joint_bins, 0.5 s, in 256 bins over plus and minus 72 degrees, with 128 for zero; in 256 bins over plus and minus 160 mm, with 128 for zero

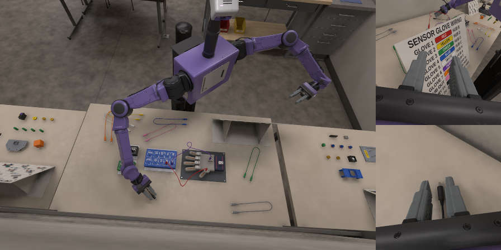R joints 117 119 34 83 140 32 -97, 368 -636 846, 78 10 -62, 13 -99 0, 24. L joints 122 57 25 68 54 -120 102, 498 344 1121, -15 -96 -24, -99 15 0, 38. Torso joints 822. Base. Camera 553 -604 1960, -33 34 -88, 63 77 6

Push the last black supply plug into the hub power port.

141 130 117 121 126 130 124 66 128 128 128 128 128 128 128 102 128 128 128 128
